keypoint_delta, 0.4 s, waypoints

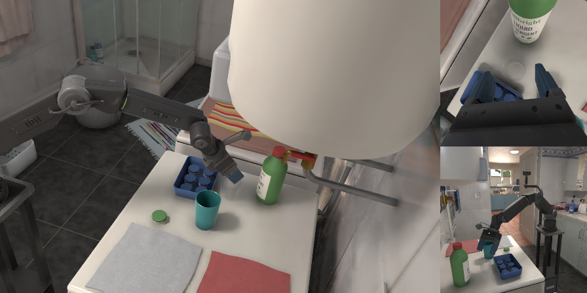R 119 717 852, 55 79 27, 44 0 -90, 74. Camera 837, 7 60 80, 99 -12 0

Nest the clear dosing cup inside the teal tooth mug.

R520547514499500501500500501
